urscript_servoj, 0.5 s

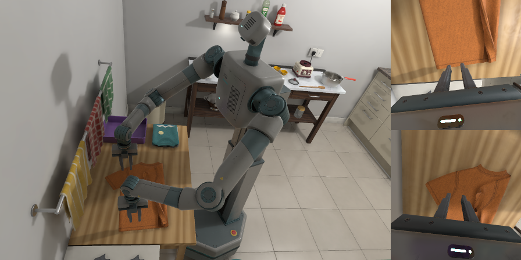R joints 43 22 -59 82 48 -91 -27, 601 -140 94, -3 1 -100, -96 27 3, 34. L joints 53 23 -75 70 59 -80 -61, 643 170 77, -4 1 -100, -96 27 4, 29. Torso joints 945. Base. Camera 811 823 1238, -41 -64 -65, -89 43 13
servoj([0.7460, 0.3877, -1.0324, 1.4352, 0.8380, -1.5949, -0.4714]) # right
rq_move(187) # right
servoj([0.9276, 0.4052, -1.3023, 1.2205, 1.0375, -1.4020, -1.0561]) # left
rq_move(196) # left
set_torso([0.945])
set_base([0.000, 0.000, 0.0000])

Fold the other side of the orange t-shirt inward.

servoj([0.7483, 0.3914, -1.0362, 1.4469, 0.8171, -1.5881, -0.4632]) # right
servoj([0.9262, 0.4085, -1.2975, 1.2288, 1.0140, -1.3704, -1.0500]) # left
set_base([0.000, 0.000, 0.0001])
